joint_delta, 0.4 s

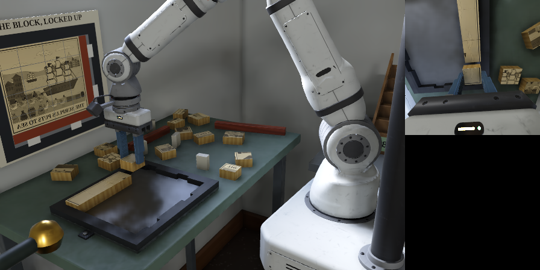R joints -29 22 107 0 52 -66, 494 241 65, -1 0 -100, 100 8 -1, 40. Torso joints 359. Base. Camera -201 803 461, 60 -71 -37, -78 -63 -4

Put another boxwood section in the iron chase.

R499518509500473501491 B500500500
